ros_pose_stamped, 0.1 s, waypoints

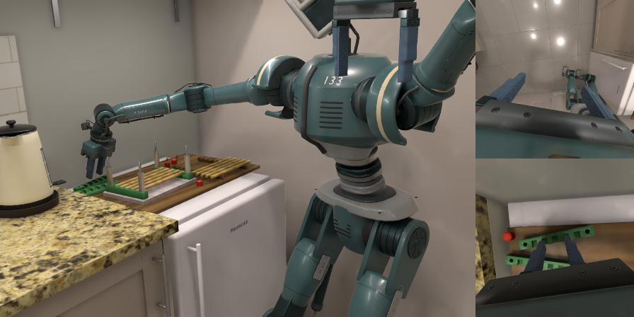R 486 -668 62, 16 -30 -94, -87 -49 0, 37. L 389 412 454, 0 0 -100, 0 -100 0, 110. Base. Camera 960 920 535, -53 -81 -27, -83 56 -4
right_pose: {position: {x: 0.4861, y: -0.6685, z: 0.0625}, orientation: {x: 0.851, y: -0.496, z: 0.148, w: 0.089}}
right_gripper: {position: 0.0372}
left_pose: {position: {x: 0.3886, y: 0.4121, z: 0.4536}, orientation: {x: 1.000, y: 0.000, z: 0.000, w: 0.000}}
left_gripper: {position: 0.1100}
base: {forward: 0.0000, left: 0.0000, turn_left: 0.000}

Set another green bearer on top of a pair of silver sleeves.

right_pose: {position: {x: 0.4853, y: -0.6691, z: 0.0540}, orientation: {x: 0.851, y: -0.497, z: 0.147, w: 0.089}}
left_pose: {position: {x: 0.3885, y: 0.4121, z: 0.4539}, orientation: {x: 1.000, y: 0.000, z: 0.000, w: 0.000}}
base: {forward: -0.0001, left: -0.0001, turn_left: 0.000}
